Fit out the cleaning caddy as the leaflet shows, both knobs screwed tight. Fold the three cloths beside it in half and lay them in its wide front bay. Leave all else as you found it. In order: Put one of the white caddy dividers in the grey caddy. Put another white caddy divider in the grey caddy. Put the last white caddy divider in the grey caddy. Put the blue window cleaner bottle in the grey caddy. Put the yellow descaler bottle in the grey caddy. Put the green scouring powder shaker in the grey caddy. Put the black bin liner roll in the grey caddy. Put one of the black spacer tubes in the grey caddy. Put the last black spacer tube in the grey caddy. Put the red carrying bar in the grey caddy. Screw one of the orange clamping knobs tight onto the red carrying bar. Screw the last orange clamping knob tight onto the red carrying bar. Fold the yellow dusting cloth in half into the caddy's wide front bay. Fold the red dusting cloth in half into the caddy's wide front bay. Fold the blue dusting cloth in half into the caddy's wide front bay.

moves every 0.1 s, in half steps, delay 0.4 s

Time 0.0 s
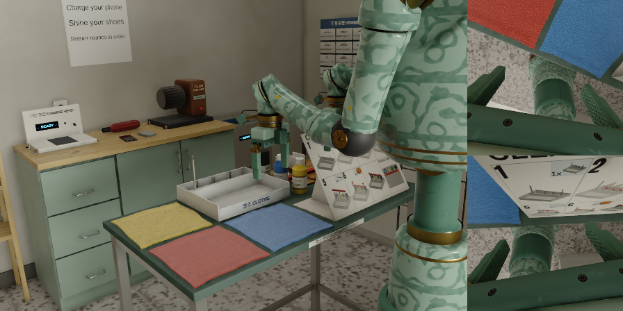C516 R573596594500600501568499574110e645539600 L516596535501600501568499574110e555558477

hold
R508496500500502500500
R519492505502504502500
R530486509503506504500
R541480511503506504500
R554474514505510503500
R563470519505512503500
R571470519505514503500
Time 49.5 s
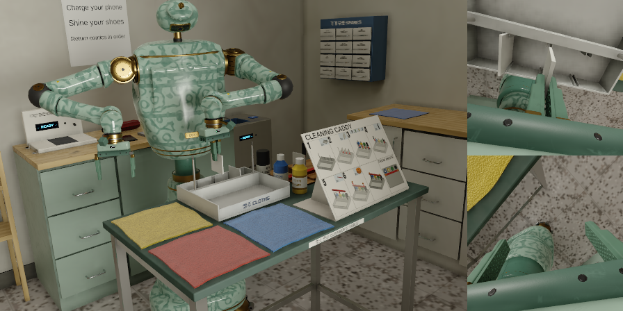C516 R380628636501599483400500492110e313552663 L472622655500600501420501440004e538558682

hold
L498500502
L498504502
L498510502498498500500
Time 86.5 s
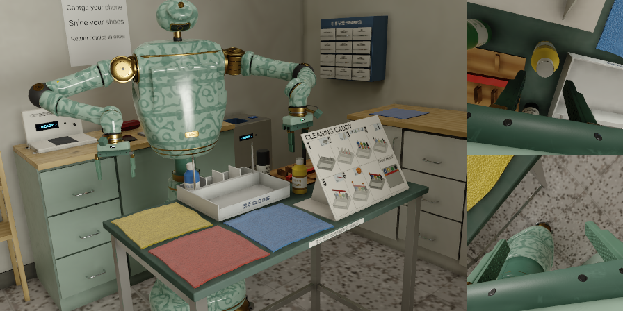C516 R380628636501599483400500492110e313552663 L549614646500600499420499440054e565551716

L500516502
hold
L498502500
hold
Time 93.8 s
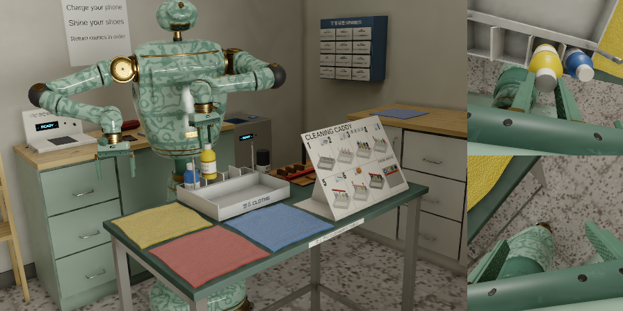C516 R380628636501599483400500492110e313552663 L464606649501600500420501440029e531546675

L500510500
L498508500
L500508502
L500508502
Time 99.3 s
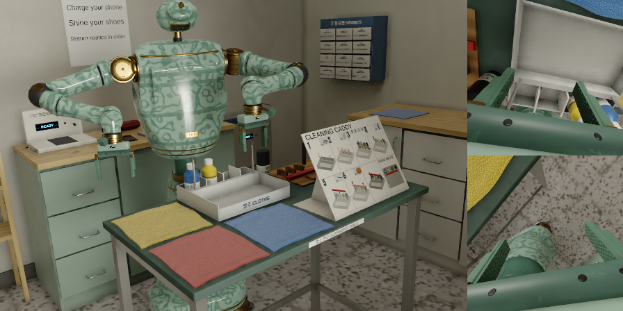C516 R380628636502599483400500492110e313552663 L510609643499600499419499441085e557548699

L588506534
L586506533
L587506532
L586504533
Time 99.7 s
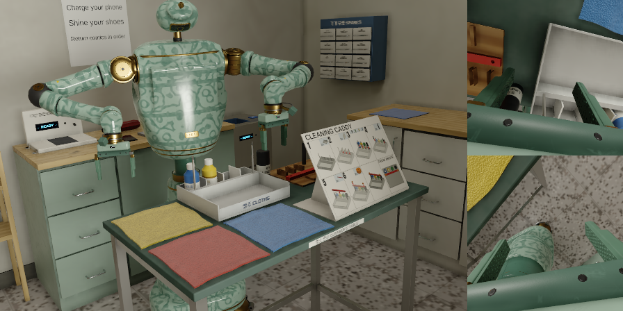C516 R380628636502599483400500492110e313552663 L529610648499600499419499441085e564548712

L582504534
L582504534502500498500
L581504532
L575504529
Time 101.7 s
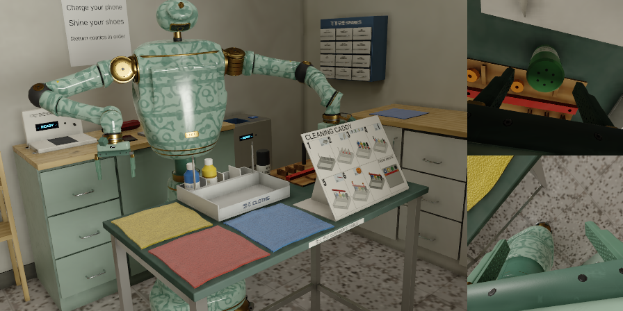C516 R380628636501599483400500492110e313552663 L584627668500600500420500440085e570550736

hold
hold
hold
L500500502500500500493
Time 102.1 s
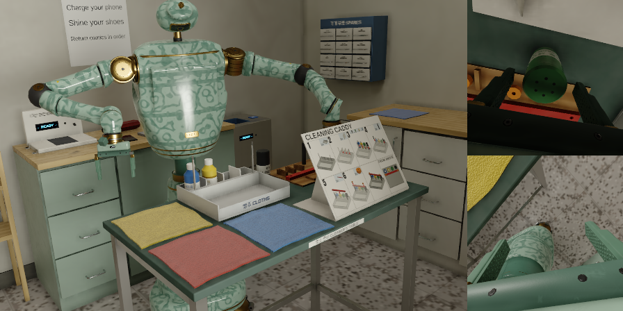C516 R380628636501599483400500492110e313552663 L584632668500600499420500440085e569553735

hold
L500500500500500500493
hold
L498498500500500500493
hold
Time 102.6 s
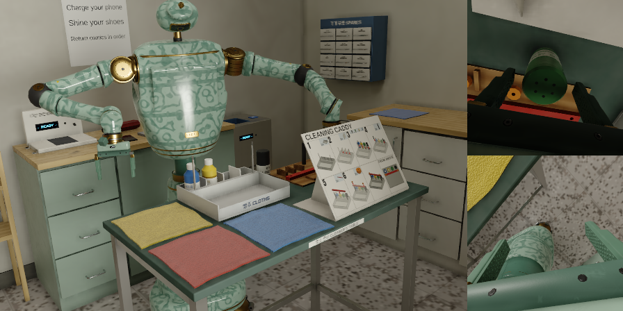C516 R380628636501599483400500492110e313552663 L584633668500600499420500440078e569553735

L500498502500500500493
hold
L500500500500500500493
hold
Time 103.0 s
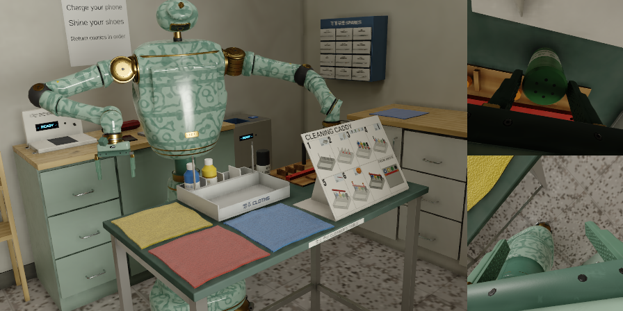C516 R380628636501599483400500492110e313552663 L584633668500600499420500440064e569553735

hold
hold
L500500500500500500493
L500500500500500500504
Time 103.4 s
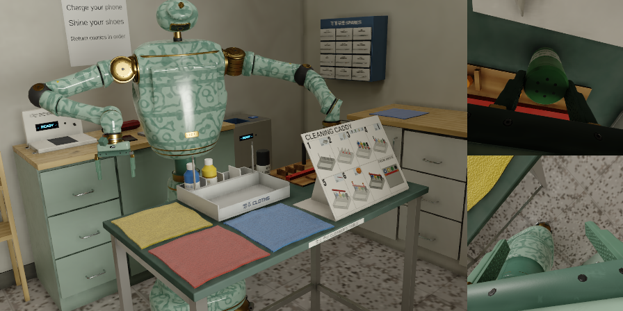C516 R380628636501599483400500492110e313552663 L584632668500600499420500440055e569553735

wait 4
L498486500
L498470502
L498452502
L497438505
L495432505
L495434507
L495442505
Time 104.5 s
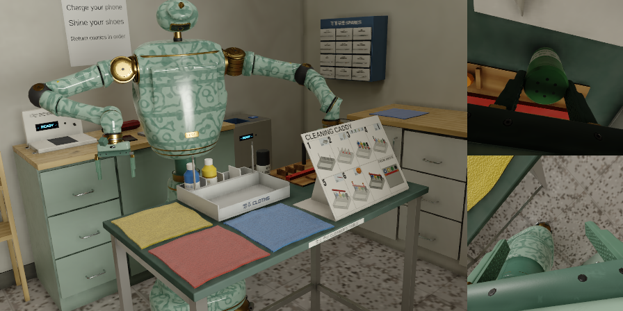C516 R380628636501599483400500492110e313552663 L584630668500600499420500440055e569552736

L492446501
L485454497
L481466495
L474474491
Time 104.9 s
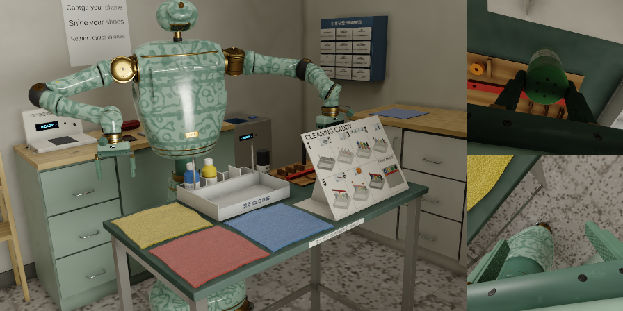C516 R380628636501599483400500492110e313552663 L583617669500600499420500440055e571547740

L469480487
L458486483
L449492479
L438496473
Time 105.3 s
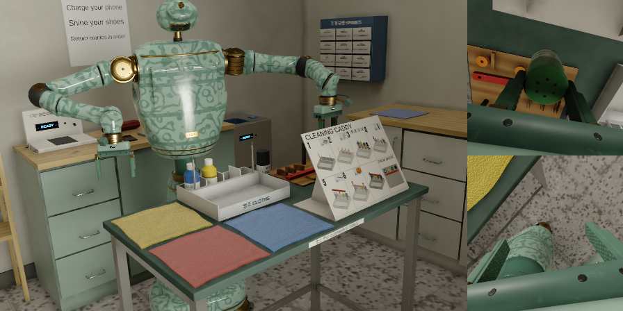C516 R380628636501599483400500492110e313552663 L580608669500600500420500440055e571544741

L429498467
L422498464
L420498462
L418498463
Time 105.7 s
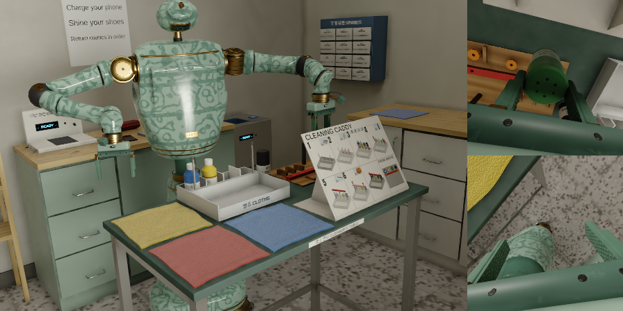C516 R380628636501599483400500492110e313552663 L572605666500600500420500440055e571544738

L413498461
L416498463
L418498463
L416498463
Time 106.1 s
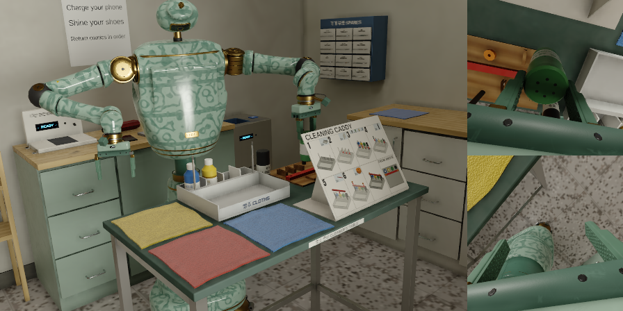C516 R380628636501599483400500492110e313552663 L556605659500600500420500440055e570545730

L413496461
L418496463
L425498467
L430498474
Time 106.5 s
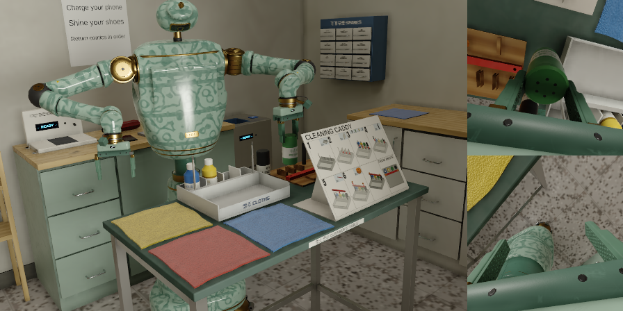C516 R380628636501599483400500492110e313552663 L538605651500600500420500440055e567547718

L433498480
L437496489
L441498499
L443498511
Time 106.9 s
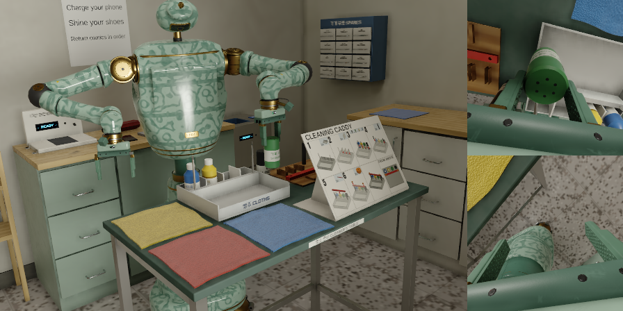C516 R380628635501599483400500492110e313552663 L521605644500600500420500440055e561547704

L444498519
L444498529
L444498537
L443498545
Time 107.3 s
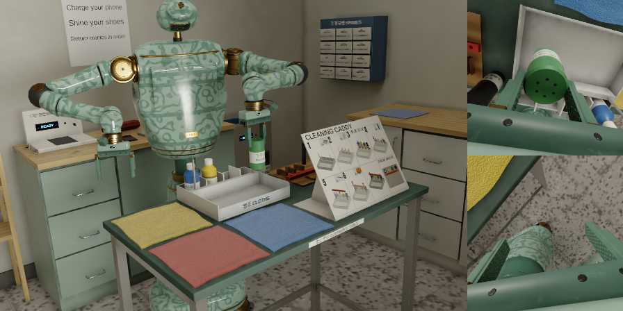C516 R380628636501599483400500492110e313552663 L508605641500600500420500440055e555547696

L446498547
L450498546
L455498541
L462498534
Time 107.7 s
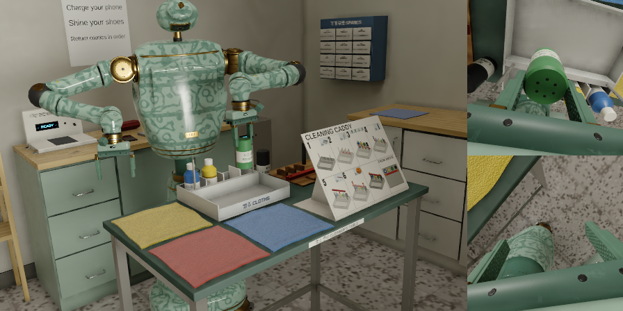C516 R380628636501599483400500492110e313552663 L496605647500600500420500440055e552546692

L469500528
L478504522
L483506515
L490512510
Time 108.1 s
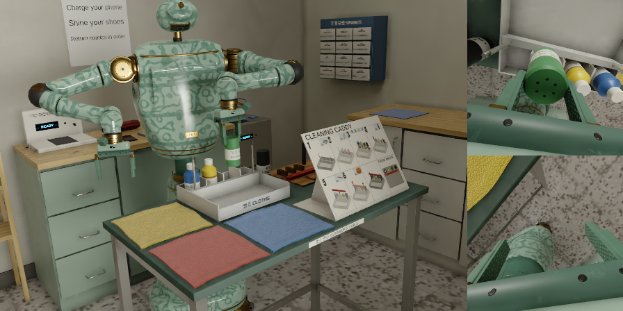C516 R380628636501599483400500492110e313552663 L485605656500600500420500440055e550545689

L495516505
L498516502
L500512500
L500506500
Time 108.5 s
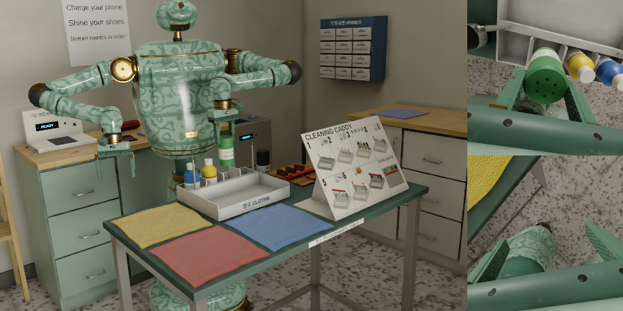C516 R380628636501599483400500492110e313552663 L480606661500600500420500440055e548545687

hold
hold
hold
hold
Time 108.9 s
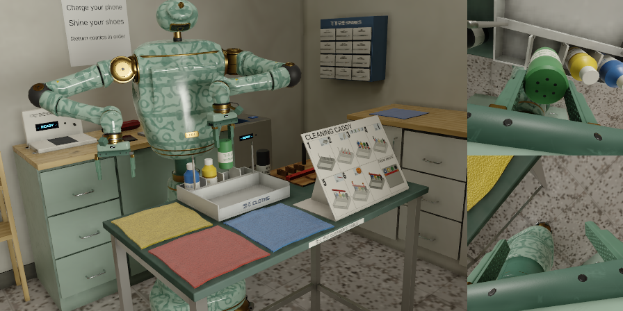C516 R380628636501599483400500492110e313552663 L480609662500600500420500440055e547547687

hold
L500502502
L500506502
L500508500
L500508500
L500510500
L500510500e499518504
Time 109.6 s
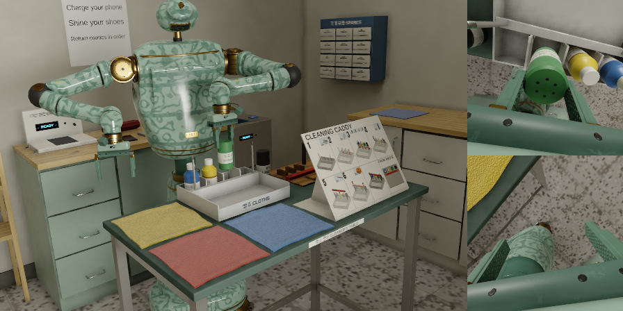C516 R380628636501599483400500492110e313552663 L479610662500600500420500440055e547547687

L500510502e499518504
L500510502e501510504
L500510502
L500508500
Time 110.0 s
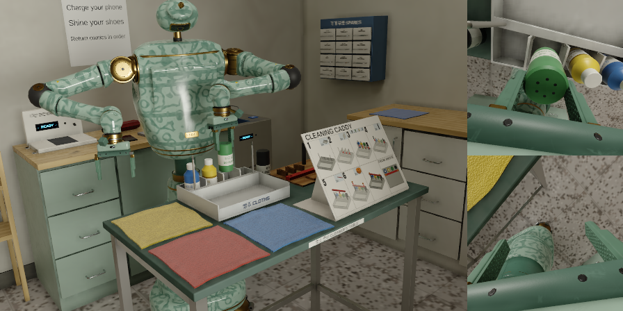C516 R380628636501599483400500492110e313552663 L480612662500600500420500440055e547549687

L500510500
L500510500
L500510500
L498510502
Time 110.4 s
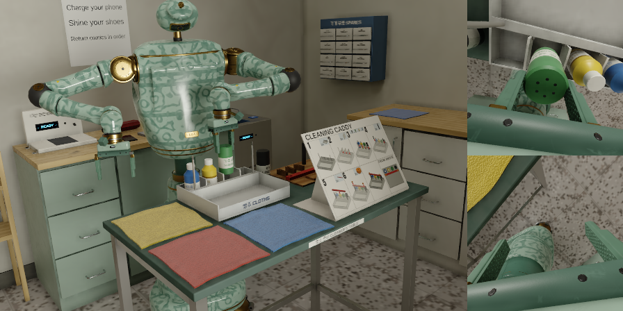C516 R380628636501599483400500492110e313552663 L480615662500600500420500440055e547552688

L498510502
L500508500
L500508500
L500510500
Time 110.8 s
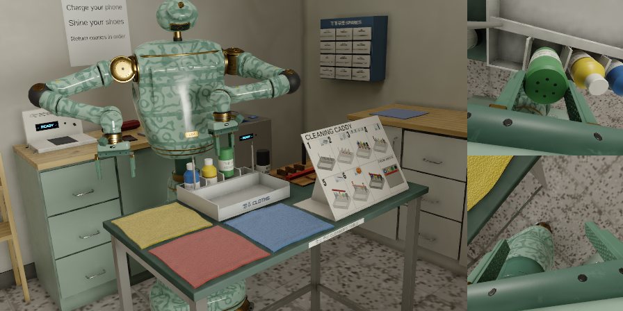C516 R380628636501599483400500492110e313552663 L480617662500600500420500440055e547554688

L500510502
L500510502
L500510500
L500510500
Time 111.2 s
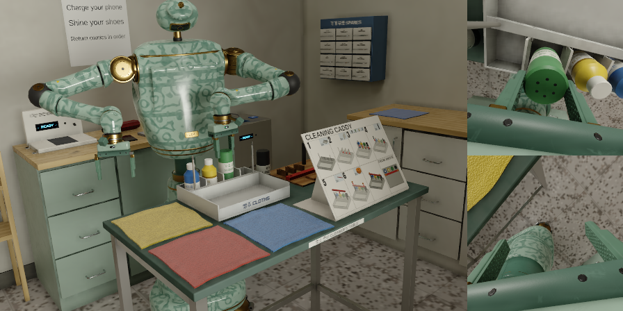C516 R380628636501599483400500492110e313552663 L479619662500600500420500440055e546555689

L500510500
L500510502
L500510502
L500508500
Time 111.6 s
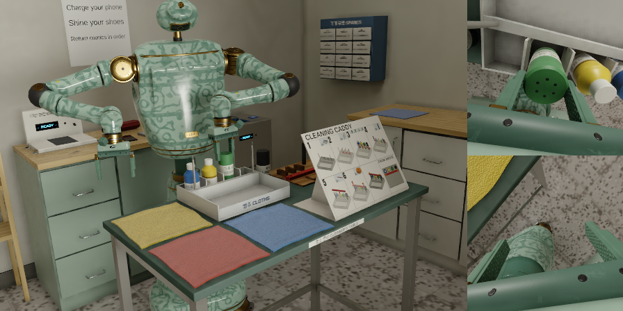C516 R380628636501599483400500492110e313552663 L479622662500600500420500440055e546557689

L500508500
L500510500
L500510500
L498510502
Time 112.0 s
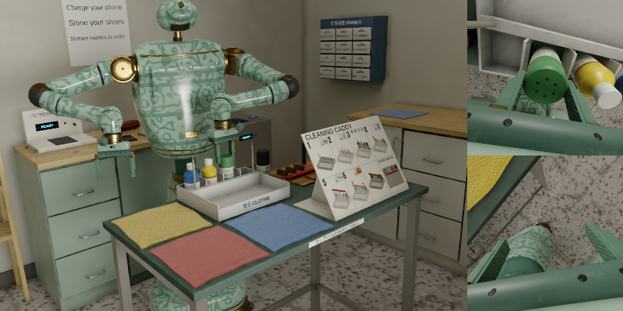C516 R380628636501599483400500492110e313552663 L479625662500600500420500440055e546559690

L498510502
L500510500
L500508500
L500508500
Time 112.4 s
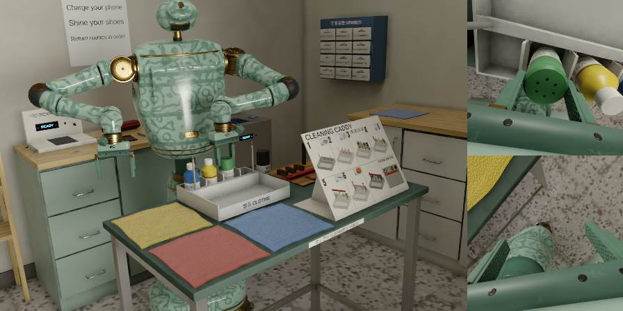C516 R380628636501599483400500492110e313552663 L480627662500600500420500440055e545561690

L500510500
L500498500
hold
hold
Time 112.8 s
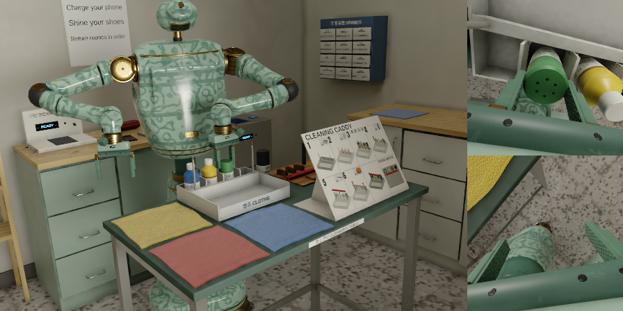C516 R380628636501599483400500492110e313552663 L479630662500600500420500440055e545562690

L500498502
hold
hold
L500500500500500500513
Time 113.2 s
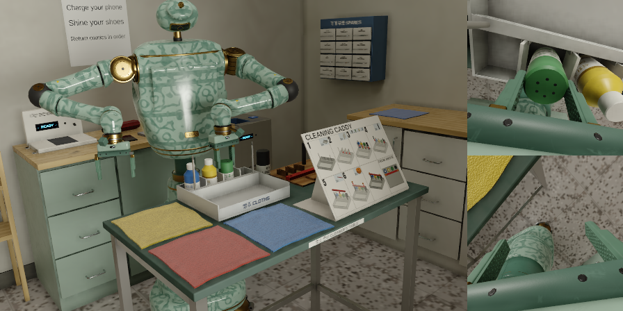C516 R380628636501599483400500492110e313552663 L479630662500600500420500440055e545562690

hold
hold
hold
hold
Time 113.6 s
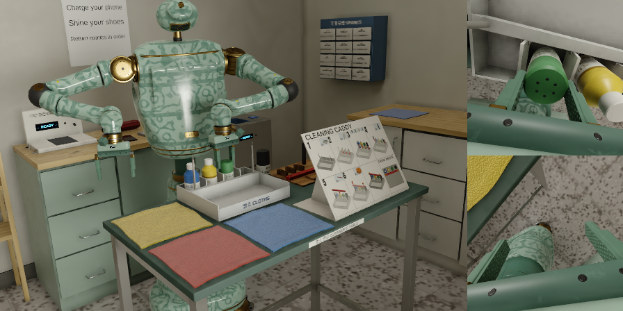C516 R380628636501599483400500492110e313552663 L479630662500600500420500440055e545562690

hold
L500486500
L500472500
L500460502
L498454502
L500456502
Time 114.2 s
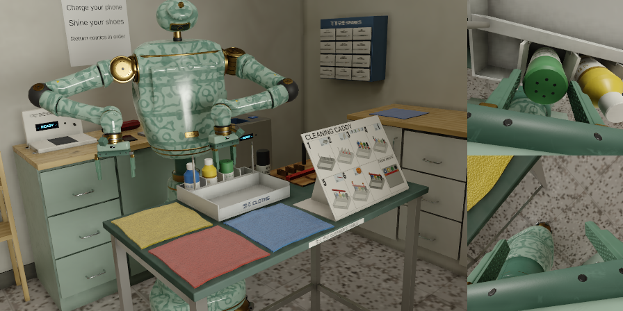C516 R380628636501599483400500492110e313552663 L479630662500600500420500440068e545562690

L502462502500502500515
L507472505
L510478508500500500500
L517486513
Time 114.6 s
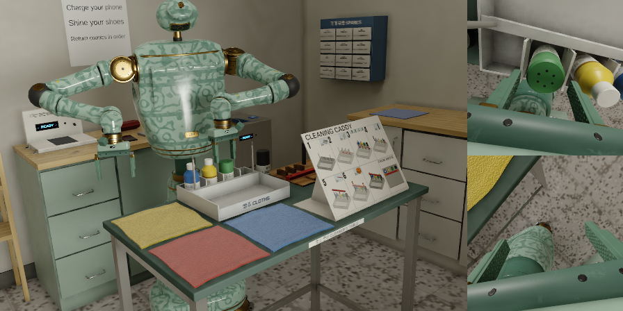C516 R380628636501599483400500492110e313552663 L479622662500600500420500440068e546557689

L523490516
L531494523
L538498531
L552500539
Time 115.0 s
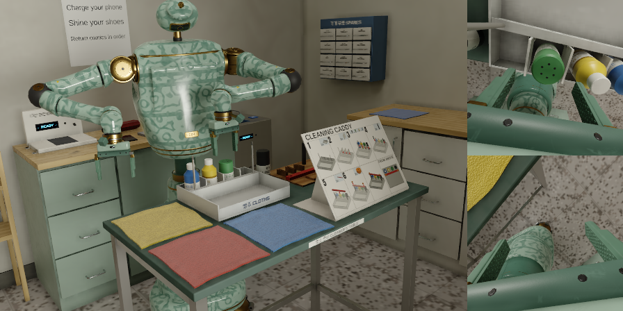C516 R380628636501599483400500492110e313552663 L481616663500600500420500441083e548552689

L561502545e546502573
L566500547e546502581
L566500549
L561500545
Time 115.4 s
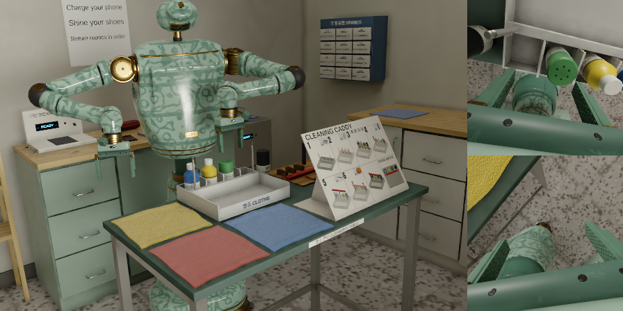C516 R380628636501599483400500492110e313552663 L487614667500600500420500441083e554551695

L557500542
L550500537
L542500531
L535502526
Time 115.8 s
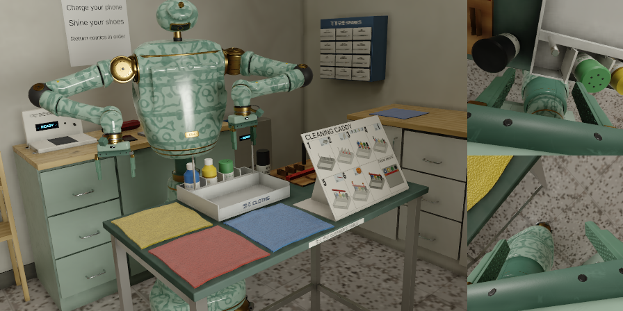C516 R380628636501599483400500492110e313552663 L501615677500600500420499441083e564550712

L529504523
L522508518
L517512513
L512520508
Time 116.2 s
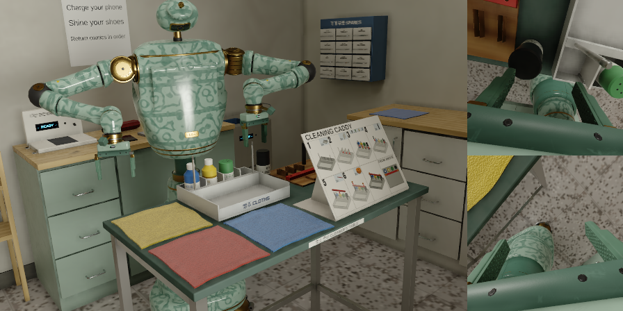C516 R380628636501599483400500492110e313552663 L511615684500600499420499441083e569548727

L507528505
L503536504
L500538500
L500536500
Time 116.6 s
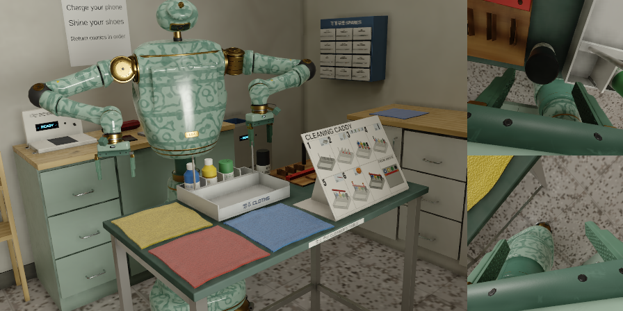C516 R380628636501599483400500492110e313552663 L516616688500600500420499441083e570548735

L500530500
L500522500
L500514500
hold
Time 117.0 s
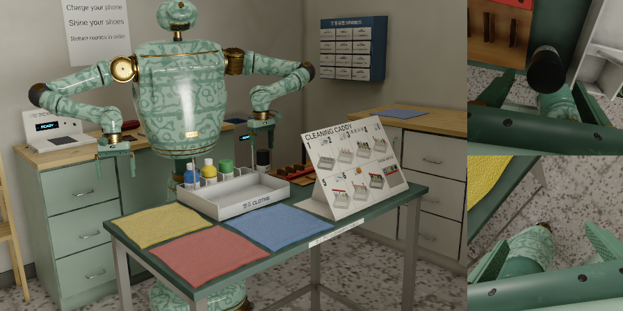C516 R380628636501599483400500492110e313552663 L517624689500600500420500440083e570551736

hold
hold
L500500502500500500493
hold
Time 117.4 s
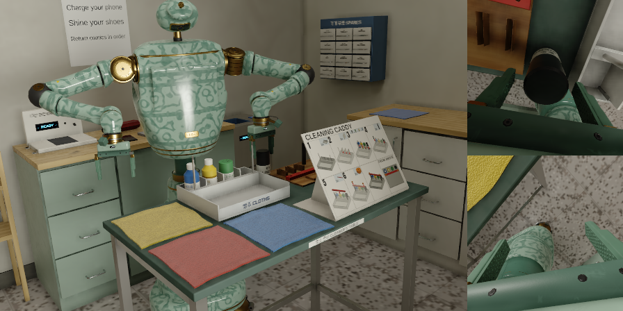C516 R380628636501599483400500492110e313552663 L517629688500600500420500440083e569553735

hold
L500500500500500500493
hold
L500498500500500500493
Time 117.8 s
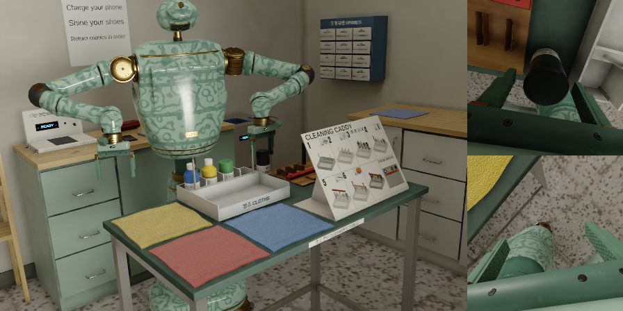C516 R380628636501599483400500492110e313552663 L517629689500600500420500440076e569553735

hold
L500498500500500500493
L500500500
L500500500500500500493
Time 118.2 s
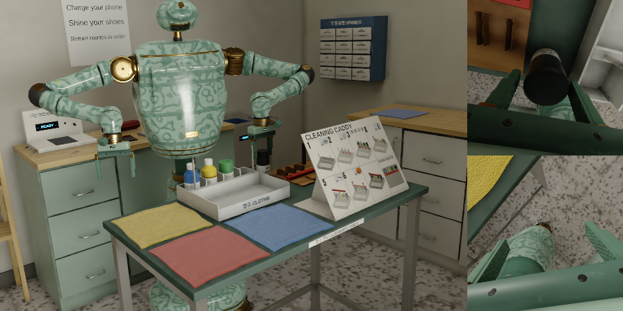C516 R380628636501599483400500492110e313552663 L517629689500600500420500440062e569553735

hold
hold
hold
hold
